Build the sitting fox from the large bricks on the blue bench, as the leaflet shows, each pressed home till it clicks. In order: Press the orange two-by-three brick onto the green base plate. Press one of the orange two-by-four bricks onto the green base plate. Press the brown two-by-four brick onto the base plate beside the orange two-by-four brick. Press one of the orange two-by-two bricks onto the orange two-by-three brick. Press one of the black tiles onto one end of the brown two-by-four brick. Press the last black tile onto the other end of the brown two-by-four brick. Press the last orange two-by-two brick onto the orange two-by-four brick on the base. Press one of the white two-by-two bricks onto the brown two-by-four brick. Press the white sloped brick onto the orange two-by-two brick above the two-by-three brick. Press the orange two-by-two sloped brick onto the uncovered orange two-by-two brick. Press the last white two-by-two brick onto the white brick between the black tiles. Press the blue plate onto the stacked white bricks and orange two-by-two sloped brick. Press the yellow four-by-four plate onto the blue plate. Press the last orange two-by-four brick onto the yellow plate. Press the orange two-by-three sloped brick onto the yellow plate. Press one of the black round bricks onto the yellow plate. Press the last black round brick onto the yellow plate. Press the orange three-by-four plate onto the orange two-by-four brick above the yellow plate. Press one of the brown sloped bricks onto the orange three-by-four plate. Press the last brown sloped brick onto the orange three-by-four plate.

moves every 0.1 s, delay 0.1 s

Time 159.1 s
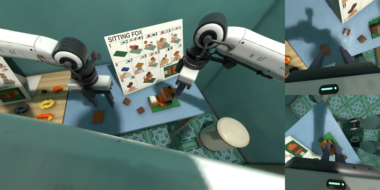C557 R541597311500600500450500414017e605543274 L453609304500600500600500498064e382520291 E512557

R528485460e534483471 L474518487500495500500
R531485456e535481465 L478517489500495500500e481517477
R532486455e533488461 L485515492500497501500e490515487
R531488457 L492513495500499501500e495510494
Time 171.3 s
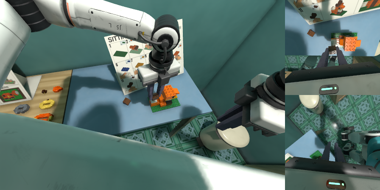C557 R565588277500600500450500414017e630535241 L517597313500600500594500534030e444518316 E512557

L535493511500508500500
L525500508501505499500
L516505505501503499500
L508504503
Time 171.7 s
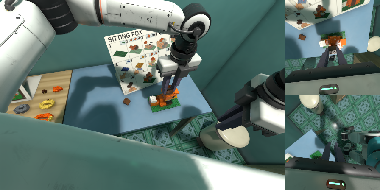C557 R565588277500600500450500414017e630535241 L529596317500600500597500525030e455519314 E512557

hold
L500500500
hold
L500501500
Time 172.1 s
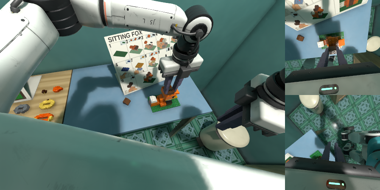C557 R565588277500600500450500414017e630535241 L530596317500600500597500525030e455519314 E512557

L500503500
L500506500500499500500
L500507500
L500507500
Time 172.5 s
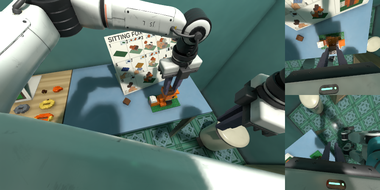C557 R565588277500600500450500414017e630535241 L530599317500600500597500526030e455520314 E512557

L500507500
L500507500
L500510500
L500512500
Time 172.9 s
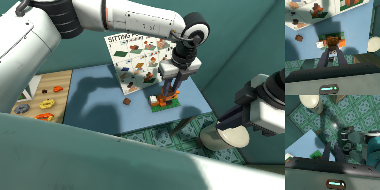C557 R565588277500600500450500414017e630535242 L530600317500600500597500526030e456521315 E512557

hold
hold
L500505500
L500501500499500500510
L500499500499500500508
